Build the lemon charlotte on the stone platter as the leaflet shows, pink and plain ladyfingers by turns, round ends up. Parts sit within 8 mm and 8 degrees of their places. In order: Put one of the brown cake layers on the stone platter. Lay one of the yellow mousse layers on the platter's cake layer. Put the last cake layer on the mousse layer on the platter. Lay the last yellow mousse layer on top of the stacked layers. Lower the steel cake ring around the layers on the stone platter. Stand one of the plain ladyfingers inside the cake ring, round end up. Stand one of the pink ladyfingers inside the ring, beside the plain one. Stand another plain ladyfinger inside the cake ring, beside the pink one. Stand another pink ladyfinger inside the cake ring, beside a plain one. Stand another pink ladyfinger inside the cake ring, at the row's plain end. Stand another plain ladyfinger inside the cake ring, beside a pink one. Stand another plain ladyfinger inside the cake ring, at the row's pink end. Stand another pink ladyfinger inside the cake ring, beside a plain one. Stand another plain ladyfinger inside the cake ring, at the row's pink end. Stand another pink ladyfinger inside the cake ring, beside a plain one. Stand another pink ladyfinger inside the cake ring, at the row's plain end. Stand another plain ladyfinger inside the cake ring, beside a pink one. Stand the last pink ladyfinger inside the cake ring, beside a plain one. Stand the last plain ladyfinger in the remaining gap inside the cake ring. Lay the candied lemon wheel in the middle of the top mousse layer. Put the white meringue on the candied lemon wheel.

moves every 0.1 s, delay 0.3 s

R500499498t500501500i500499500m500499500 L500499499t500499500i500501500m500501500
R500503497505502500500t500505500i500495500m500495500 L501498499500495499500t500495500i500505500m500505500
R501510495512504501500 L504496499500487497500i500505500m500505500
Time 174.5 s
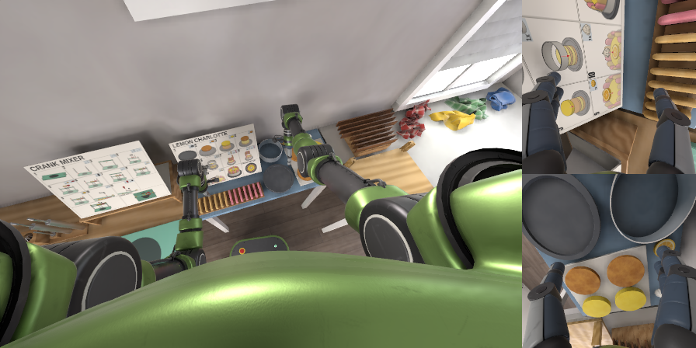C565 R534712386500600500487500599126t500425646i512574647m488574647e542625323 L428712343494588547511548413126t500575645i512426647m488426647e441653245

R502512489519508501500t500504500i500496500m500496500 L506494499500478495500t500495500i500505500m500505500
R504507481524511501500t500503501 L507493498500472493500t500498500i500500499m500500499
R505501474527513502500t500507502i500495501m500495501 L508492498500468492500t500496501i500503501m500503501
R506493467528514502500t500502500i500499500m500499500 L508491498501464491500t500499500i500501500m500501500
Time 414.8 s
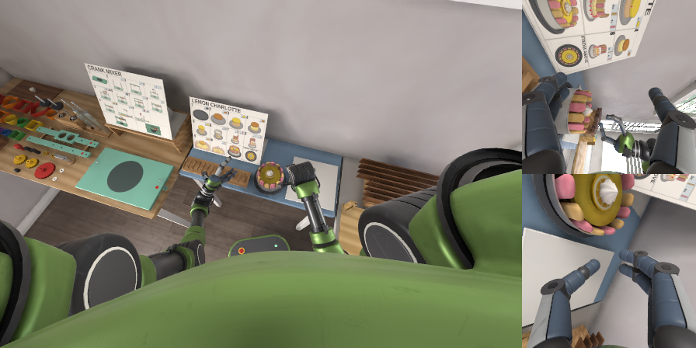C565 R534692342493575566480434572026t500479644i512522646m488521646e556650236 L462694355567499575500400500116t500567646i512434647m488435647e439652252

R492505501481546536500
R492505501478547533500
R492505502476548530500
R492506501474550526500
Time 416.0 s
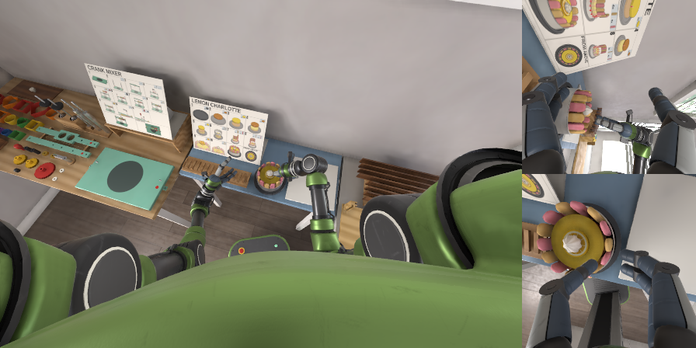C565 R527698343496598522600506495032t500475645i512524647m488524647e551652244 L462694355566499575500400500116t500567646i512434647m488435647e439652252

R498500499
hold
hold
hold
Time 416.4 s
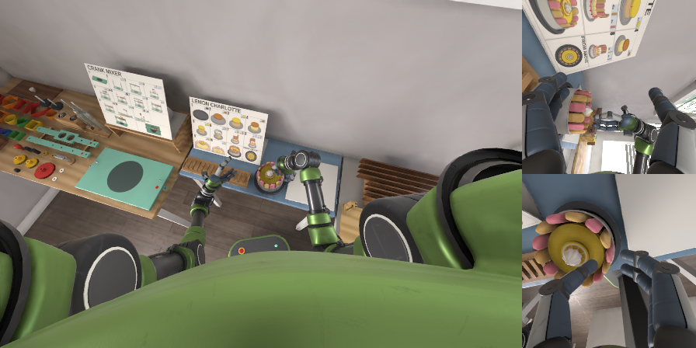C565 R525700344499600502589501454032t500475645i512524647m488524647e552652249 L462694355566499575500400500116t500567646i512434647m488435647e439652252

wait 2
R500503499500501500500
R500506498500502500500
R500512497499503500500
R500516497499504500500
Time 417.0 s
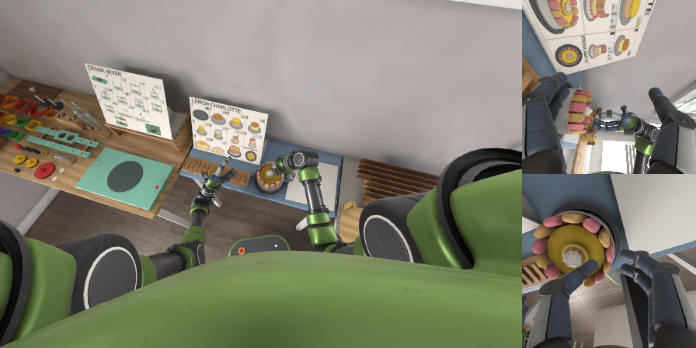C565 R525700344500600501587500450032t500475645i512524647m488524647e552652249 L462694355567499575500400500116t500567646i512434647m488435647e439652252

R500517498
R500517498500502500500
R500513499
R500510499
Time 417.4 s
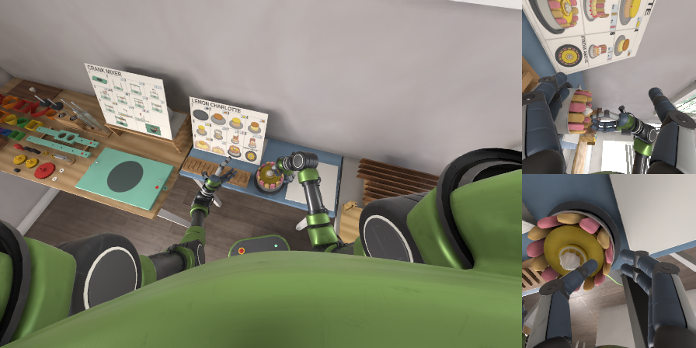C565 R525702343500600500586500449032t500475645i512524647m488524647e552652249 L462694355567499575500400500116t500567646i512434647m488435647e439652252

hold
hold
hold
hold
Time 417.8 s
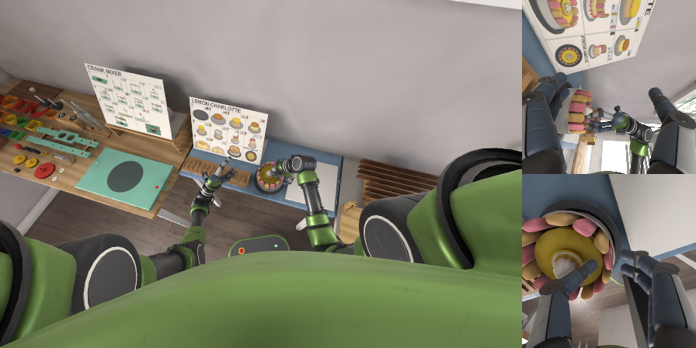C565 R525707343500600500585500447032t500475645i512524647m488524647e552652248 L462694355567499575500400500116t500567646i512434647m488435647e439652252

Rt500504500i500496500m500496500
Ri500495500m500495500
Rt500504500i500495500
Rt500504500i500495500m500495500
Rt500504500i500495500m500495500
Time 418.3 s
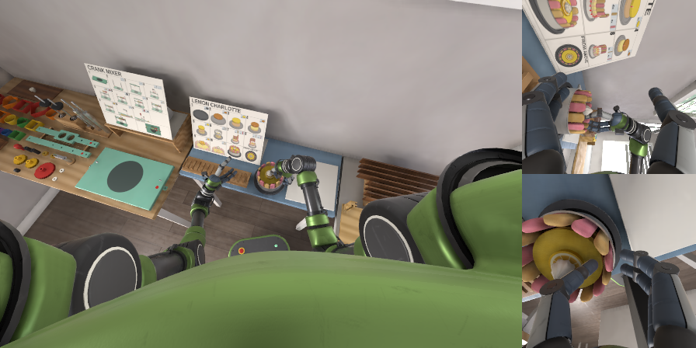C565 R525708343500600500585500447029t500477645i512522647m488522647e552652248 L462694355567499575500400500116t500567646i512434647m488435647e439652252

Rt500504500i500495500m500495500
Rt500504500i500495500m500495500
Rt500504500i500495500m500495500
Rt500504500i500495500m500495500
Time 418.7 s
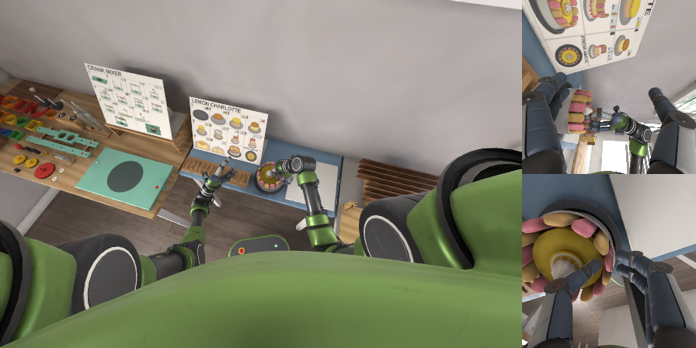C565 R525708343500600500585500447018t500482645i512516647m488517647e552652248 L462694355567499575500400500116t500567646i512434647m488435647e439652252

Rt500504500i500495500m500495500
Rt500499500i500499500m500495500
Rt500503499i500497499m500498499
Rt500508496i500494497m500495497
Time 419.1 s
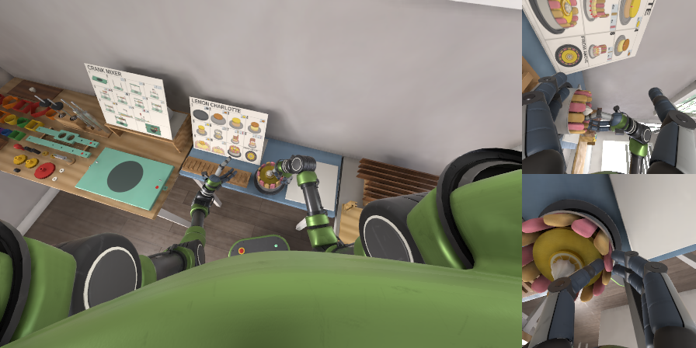C565 R525708343500600500585500447009t500486645i512511647m488512647e552652248 L462694355567499575500400500116t500567646i512434647m488435647e439652252

Rt500511496i500493497m500495497
Rt500509496i500494497
Ri500494497m500494497
Rt500508497i500493497
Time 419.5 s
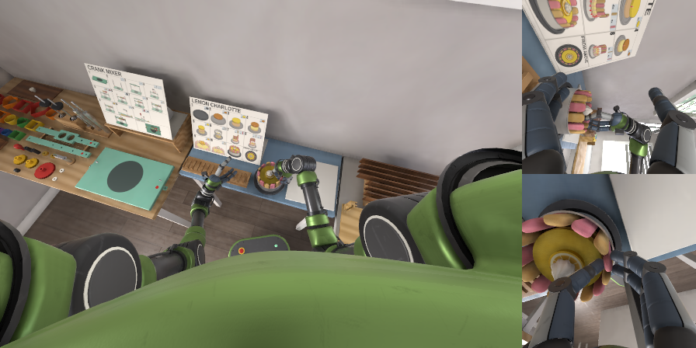C565 R525708343500600500585500447007t500486645i512510647m488510646e552652248 L462694355567499575500400500116t500567646i512434647m488435647e439652252

Rm500493497
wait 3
R501498499
R500498499499500499500
R500498500498501498500
R500499501498501497500
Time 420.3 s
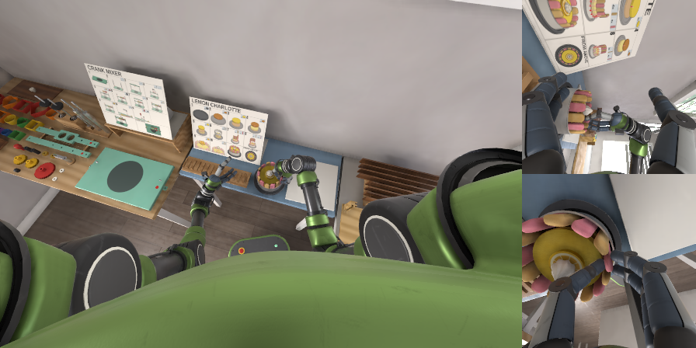C565 R525708343500600500585500447006t500487644i512510646m488510646e552652248 L462694355567499575500400500116t500567646i512434647m488435647e439652252

R500500501497501496500
R500501500498500497500
hold
hold
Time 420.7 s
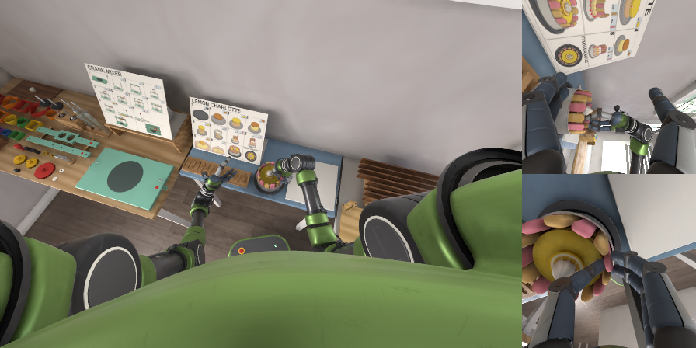C565 R525708343502600498584497446006t500487644i512510646m488510646e552652249 L462694355567499575500400500116t500567646i512434647m488435647e439652252

hold
Rt500505498i500494498m500495498
Rt500502499i500498499m500498499
R500498499t500499500i500501500m500501500
R500497499t500498500i500502500m500502500
R500492499t500497500i500503500m500503500
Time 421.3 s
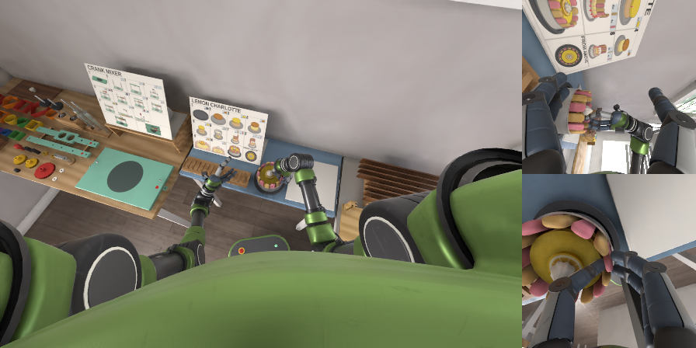C565 R525708343504600496584495446006t500487645i512510646m488511646e552653251 L462693355567499575500400500116t500567646i512434647m488435647e439652252

R501485499t500496500i500504500m500504500
R501473499t500492500i500509500m500509500
R501464500t500494500
R500464499i500506500
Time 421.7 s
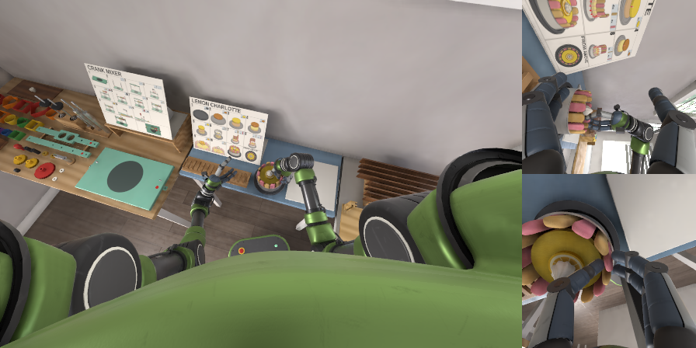C565 R525708343504600496584495446010t500485645i512512647m488512646e552653251 L462694355567499575500400500116t500567646i512434647m488435647e439652252

R500469499i500503500
R500480499t500499501
R500489499
hold
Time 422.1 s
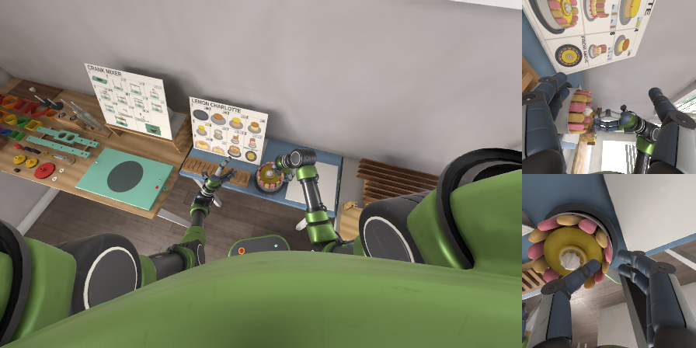C565 R525700344504600497584495446025t500478645i512520646m488520646e552653251 L462694355567499575500400500116t500567646i512434647m488435647e439652252

hold
hold
hold
hold
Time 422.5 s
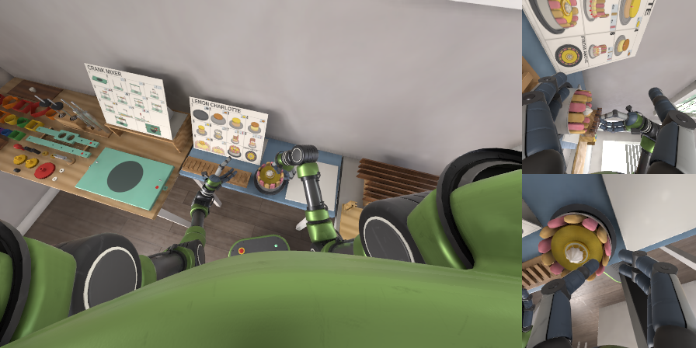C565 R525694343504600496584495446028t500477646i512522647m488521646e552653252 L462694355567499575500400500116t500567646i512434647m488435647e439652252

R508496498500503500500t500492500i500508500m500509500
R517491497501507501500t500484500i500517500m500517500
R533484496502513502500t500476500i500524500m500524500
R543478495503518503500t500476500i500525500m500525500
R544478495503518503500
R537481495503515502500
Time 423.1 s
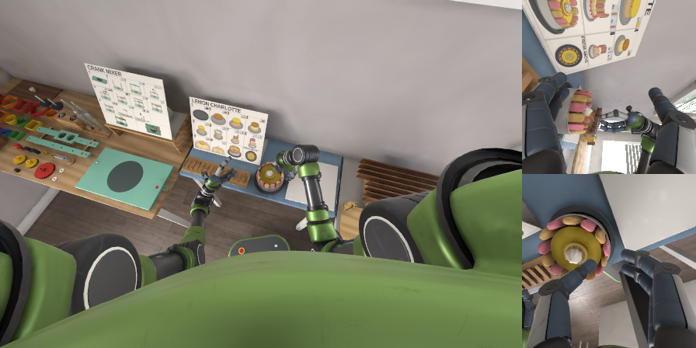C565 R526693343504600496583495444041t500470646i512528647m488528647e552653251 L462694355567499575499400500116t500567646i512434647m488435647e439652252

R524488496502510501500
R513493498
hold
hold
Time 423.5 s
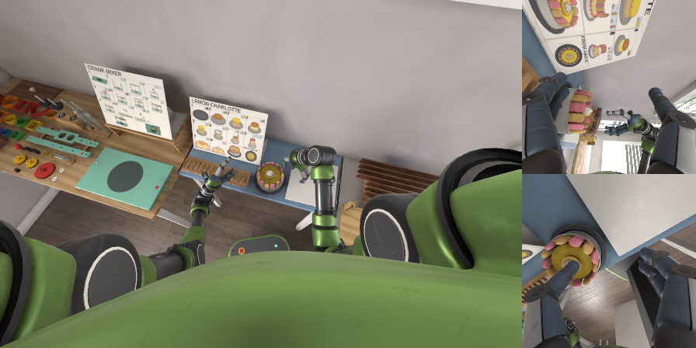C565 R538687342500600499572499430087t500447646i512552647m488552647e550652247 L462693355567499575500400500116t500567646i512434647m488435647e439652252

hold
hold
hold
hold
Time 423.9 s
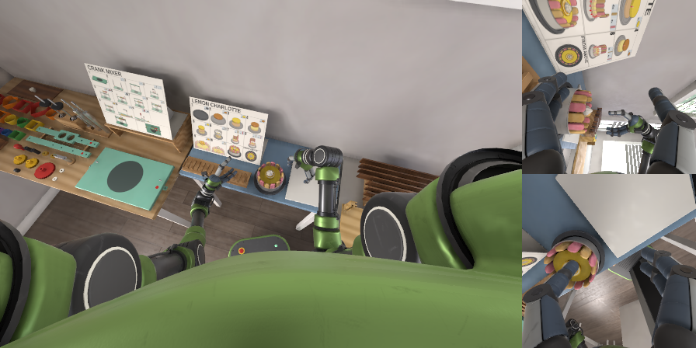C565 R542685342500600500568500427089t500447646i512553647m488553647e550652246 L462694355567499575500400500116t500567646i512434647m488435647e439652252

hold
hold
hold
hold
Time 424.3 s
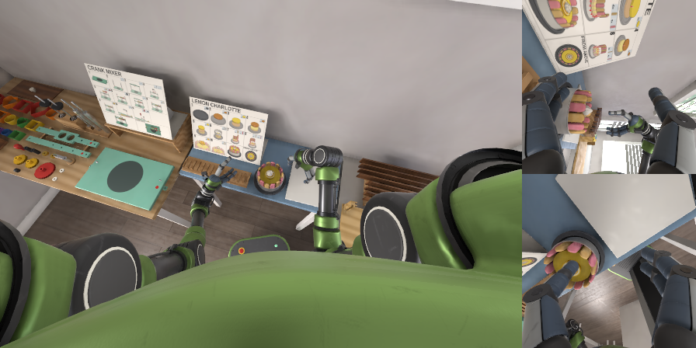C565 R542685342500600500568500427089t500447646i512553647m488553647e550652246 L462693355567499575500400500116t500567646i512434647m488435647e439652252

hold
hold
hold
hold
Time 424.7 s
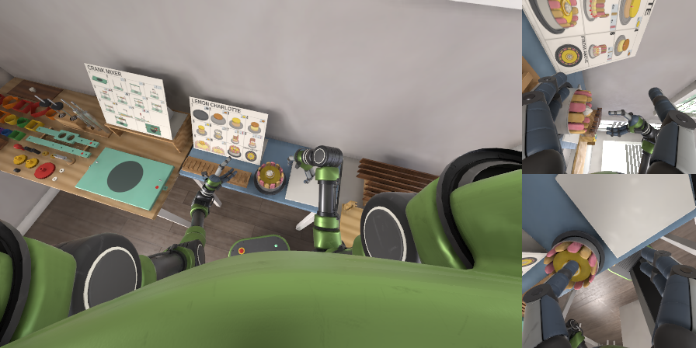C565 R542685342500600500568500427089t500447646i512553647m488553647e550652246 L462694355567499575500400500116t500567646i512434647m488435647e439652252

done
